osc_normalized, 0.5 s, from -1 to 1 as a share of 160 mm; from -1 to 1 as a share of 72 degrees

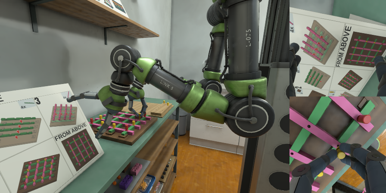R 450 -46 73, -9 -9 -99, -73 -68 12, 3, tips 0 -8 145, 12 12 147, -12 11 146. L 471 302 167, 81 17 -56, -55 -12 -83, 126, tips 0 75 145, 12 -74 147, -12 -74 147. Base. Camera 101 659 336, 40 -89 -21, -91 -41 0

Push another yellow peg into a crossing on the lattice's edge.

[0.002, -0.003, -0.058, 0.000, 0.000, 0.000, 1.00, 0.000, 0.000, 0.000, 0.000, 0.000, 0.000, 0.000, 0.000, 0.000, 0.000, 0.000, 0.000, 0.000, 0.000, 0.000, -1.00, 0.000, 0.000, 0.000, 0.000, 0.000, 0.000, 0.000, 0.000, 0.000, 0.000, 0.000, 0.000]
